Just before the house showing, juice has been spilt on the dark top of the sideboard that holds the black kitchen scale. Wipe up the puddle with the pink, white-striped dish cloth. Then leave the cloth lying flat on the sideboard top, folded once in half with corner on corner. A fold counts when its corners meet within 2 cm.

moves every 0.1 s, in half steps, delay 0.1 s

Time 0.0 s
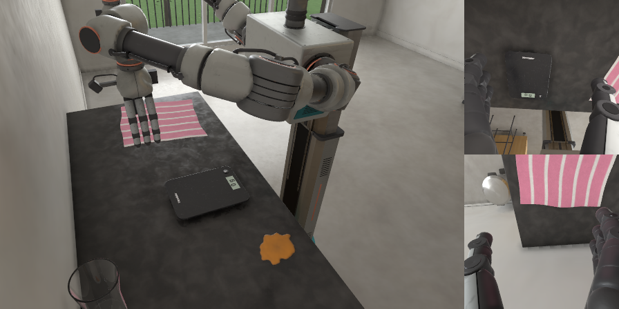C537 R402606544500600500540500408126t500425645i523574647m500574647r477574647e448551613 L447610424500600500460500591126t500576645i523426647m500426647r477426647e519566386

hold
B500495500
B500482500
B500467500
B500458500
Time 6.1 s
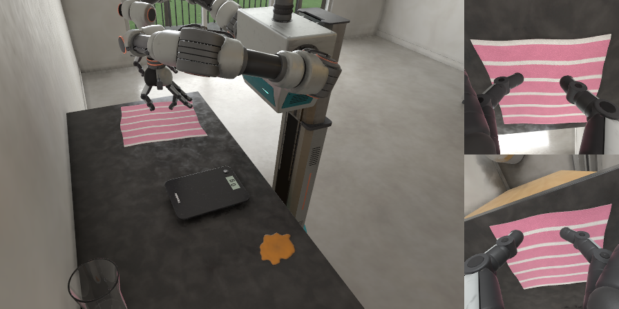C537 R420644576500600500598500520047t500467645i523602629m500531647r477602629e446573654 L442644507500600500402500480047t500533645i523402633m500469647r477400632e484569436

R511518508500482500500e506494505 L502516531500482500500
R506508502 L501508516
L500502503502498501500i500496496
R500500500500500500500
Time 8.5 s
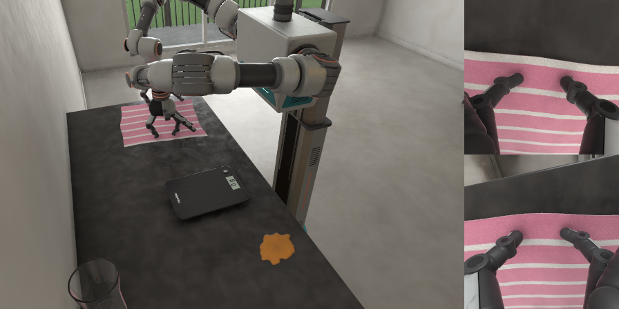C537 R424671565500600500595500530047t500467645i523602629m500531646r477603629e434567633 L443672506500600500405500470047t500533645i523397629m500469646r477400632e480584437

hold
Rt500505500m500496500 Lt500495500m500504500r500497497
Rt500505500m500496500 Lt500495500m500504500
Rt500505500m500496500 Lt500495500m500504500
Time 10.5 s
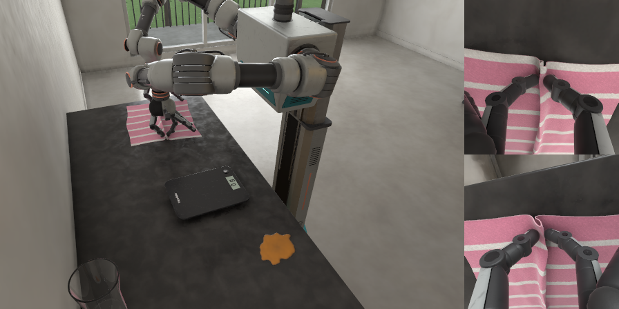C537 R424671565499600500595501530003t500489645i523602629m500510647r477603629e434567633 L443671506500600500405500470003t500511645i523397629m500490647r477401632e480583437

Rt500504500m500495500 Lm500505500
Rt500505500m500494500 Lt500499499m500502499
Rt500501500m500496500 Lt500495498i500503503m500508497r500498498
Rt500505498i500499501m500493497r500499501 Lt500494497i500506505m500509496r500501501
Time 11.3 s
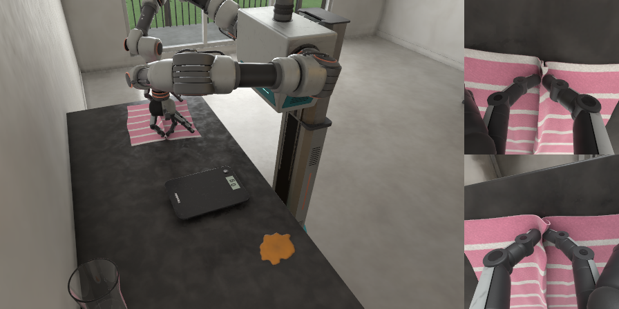C537 R425671565500600500595501530000t500490646i523598633m500508648r477598633e434567634 L443671506500600500405500470000t500510645i523403634m500492647r477405635e480583437

Ri500494505r500494505 Li500504503r500504503
Li500501500r500506504
Ri500499500r500499500 Li500499499
Ri500501499 Lr500503502
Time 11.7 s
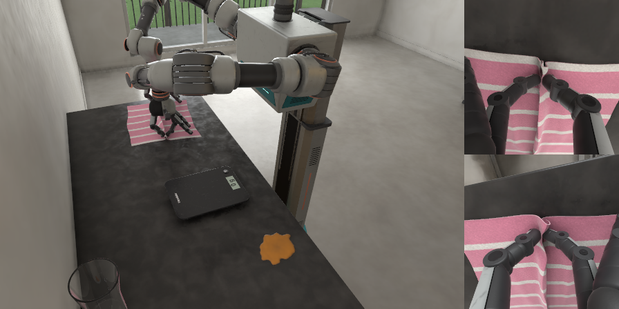C537 R425671565499600500595501530000t500490646i523592638m500508648r477592638e434567634 L443671506500600500405500470000t500510645i523410639m500492647r477409638e480583437

Lr500503501
Lr500502501
Lr500502501
R499504502t500509497m500488495 L498502499t500492497m500511495
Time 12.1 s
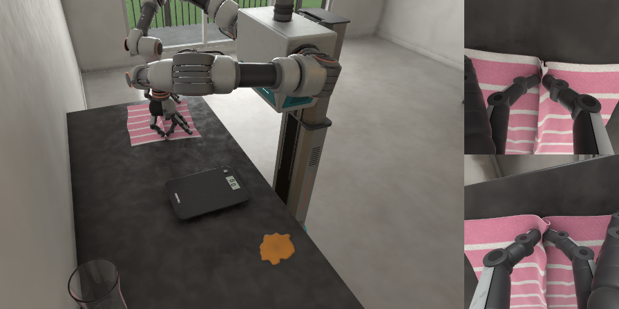C537 R425671565499600500595501530000t500490646i523590639m500508648r477589640e434567634 L443671506500600500405500470000t500510645i523410639m500492647r477413640e480583437

R499494502t500511496i500502499m500484493r500503498 L500492500t500490496i500498499m500514494r500504502
R499482502t500511495i500501500r500502499 L500480500i500499499m500515494r500506503
R502466501i500499500m500484492r500501499 L500466500i500500499r500506503
R503456500t500511495 L500456500i500501501m500515493r500505503
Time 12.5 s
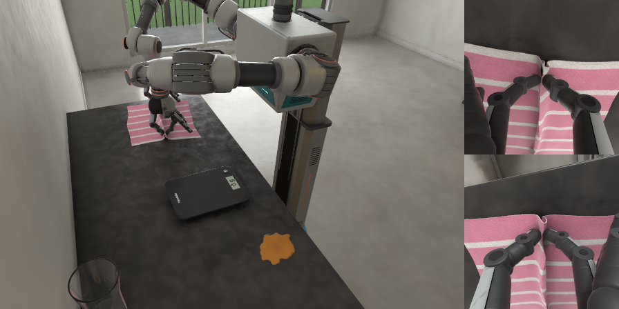C537 R424668565500600500595500530000t500491646i523591639m500508648r477589640e435566634 L443668506500600500405500470000t500510645i523410639m500492647r477417642e480582437

R501456498 L500456500i500505503r500504502
R498464499r500497502 L500464500i500507504
R499482502r500495503 L500482500i500504502
Ri500504497 L498494499i500503502
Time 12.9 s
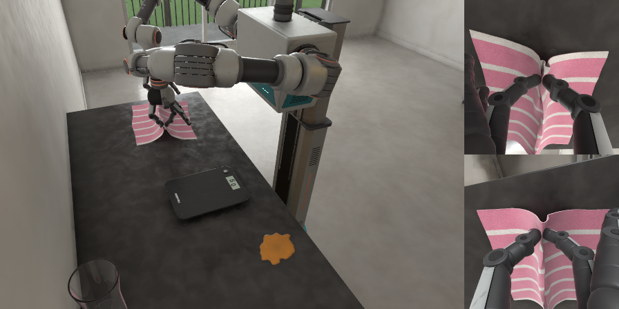C537 R424660565500600500595500530000t500491646i523584643m500508648r477588640e438563637 L443660506500600500405500470000t500510645i523415642m500492647r477422645e481577436

R500500500 Li500503502
Rr500498501 L500500500
Rr500498501 Li500501500
Li500499499
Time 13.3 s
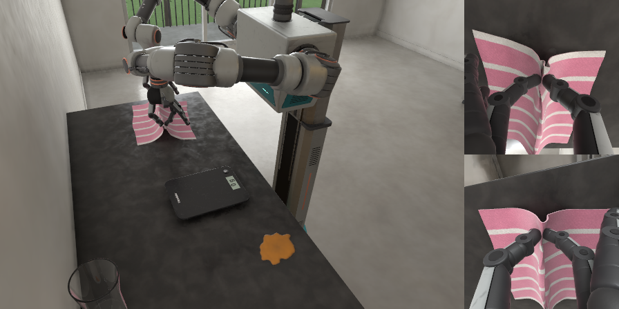C537 R425660565500600500595500530000t500491646i523584643m500508648r477584643e438562637 L443660506500600500405500470000t500510645i523418644m500492647r477422645e482577436

Rr500498501 Li500499499
Li500502501
Rr500498501
Li500503501
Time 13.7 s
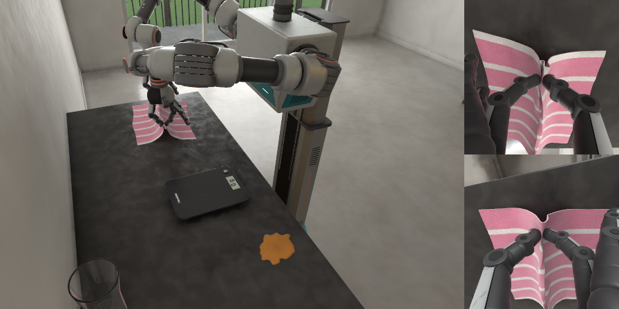C537 R424660565500600500595500530000t500491646i523584643m500508648r477582644e438562637 L443660506500600500405500470000t500510645i523418644m500492647r477422645e482577436

hold
Rr500499500
Li500502501
Rr500499500
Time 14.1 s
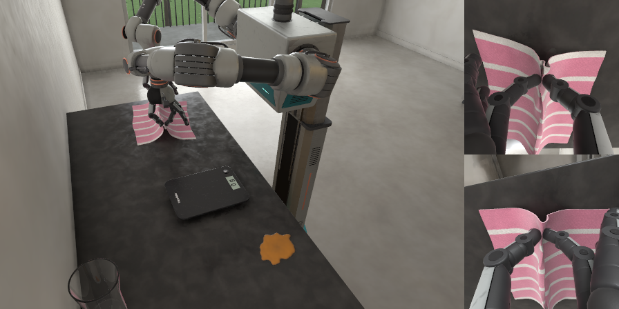C537 R425660565500600500595500530000t500491646i523584643m500508648r477580644e438562637 L443660506500600500405500470000t500510645i523421645m500492647r477422645e482577436

Rr500497501
hold
hold
hold
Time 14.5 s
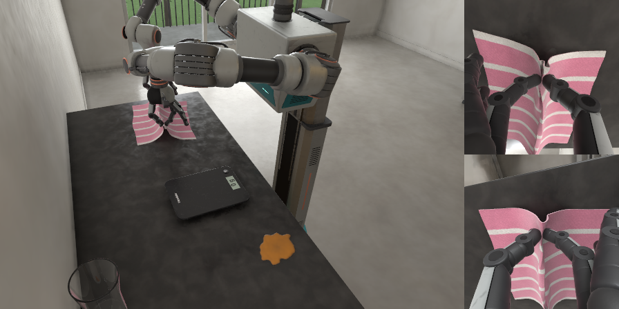C537 R425660565500600500595500530000t500491646i523584643m500508648r477578645e438562637 L443660506500600500405500470000t500510645i523423645m500492647r477422645e482577436

hold
hold
hold
hold
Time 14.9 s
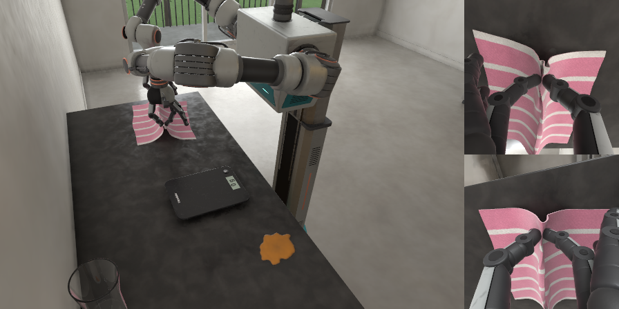C537 R425660565500600500595500530000t500491646i523584643m500508648r477578645e438562637 L443660506500600500405500470000t500510645i523423646m500492647r477422645e482577436

R500520497
R501540496
R501544496
R501540496
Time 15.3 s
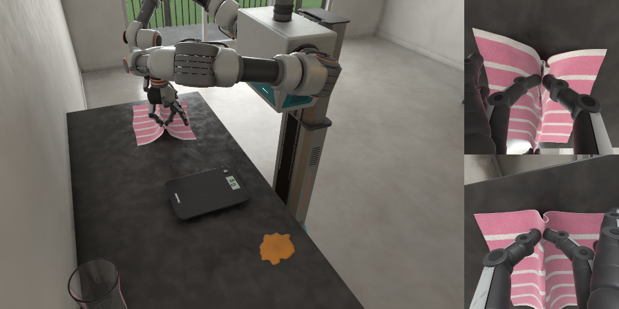C537 R425665565500600500595500530000t500491646i523584643m500508648r477578645e437564635 L443660506500600500405500470000t500510645i523423646m500492647r477422645e482577436

R502534497e487518491
R502524497
R500512500
R500506500
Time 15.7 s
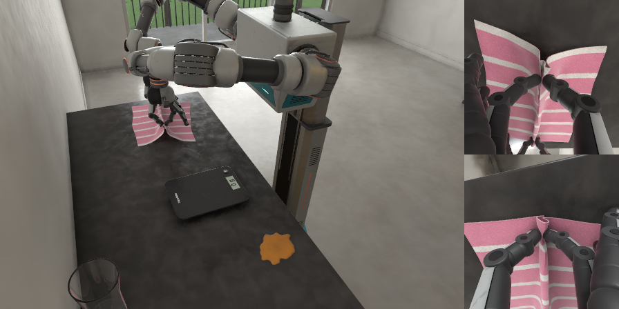C537 R425671564500600500595500530000t500491646i523584643m500508647r477578645e434567632 L443660506500600500405500470000t500510645i523423646m500492647r477422645e482577436

hold
hold
Rt500507496i500506496m500487494r500502499
Rt500493499i500507496m500503498r500512494
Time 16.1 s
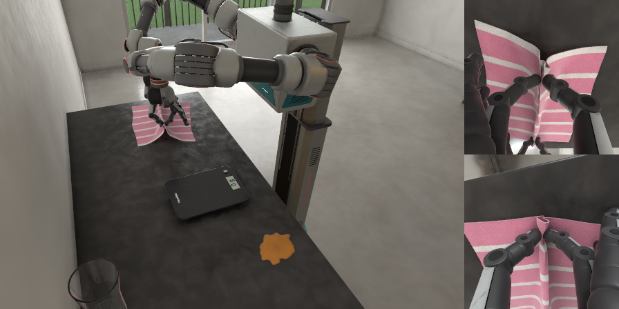C537 R425671564500600500595500530000t500491646i523584643m500508647r477578645e434567632 L443660506500600500405500470000t500510645i523423646m500492647r477422645e482577436

Rt500477500i500513491m500521500r500518490
Rt500472500i500517487m500528500r500517490
Rt500470500m500530500r500513491
Rt500475499i500507494m500524499r500509493
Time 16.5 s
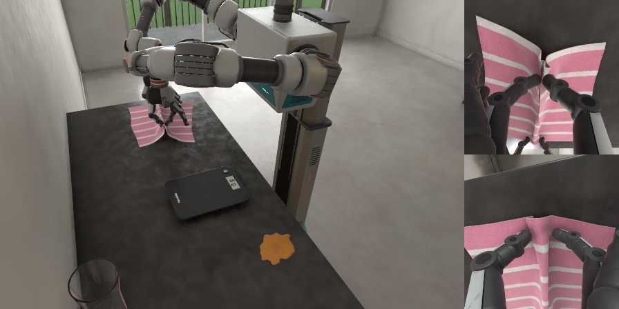C537 R425671564500600500595500530034t500474645i523597634m500525646r477595635e434567632 L443660506500600500405500470000t500510645i523423646m500492647r477422645e482577436

Rt500482498i500504497m500517499
Rm500512499r500503497
Rt500499499m500500501
Rt500521498i500498502m500471496r500499500
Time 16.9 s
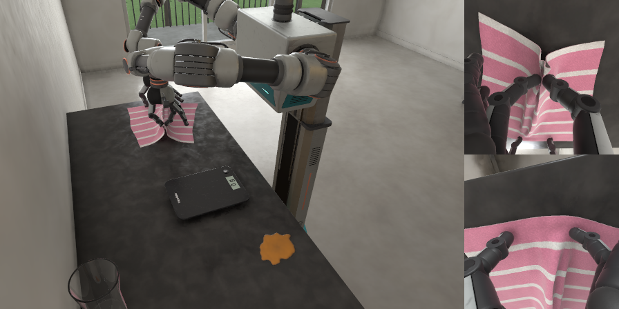C537 R425672564500600500595500530072t500454644i523602630m500544645r477600631e434567632 L443660506500600500405500470000t500510645i523423646m500492647r477422645e482577436

Rt500536494i500495504m500451486r500497502
Rt500538490i500493506m500449479r500495504
R500500500t500494502i500503497m500515504r500503498
Rt500481505m500534512r500506495
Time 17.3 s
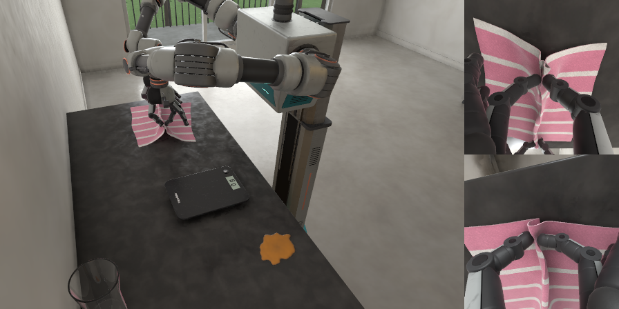C537 R425672564500600500595500530000t500484639i523597634m500500633r477593637e433567632 L443660506500600500405500470000t500510645i523423646m500492647r477422645e482577436

Rt500476506i500504496m500540512
Rt500486503i500504496m500518503
Rt500493501m500510501
Ri500504496m500505500r500504497
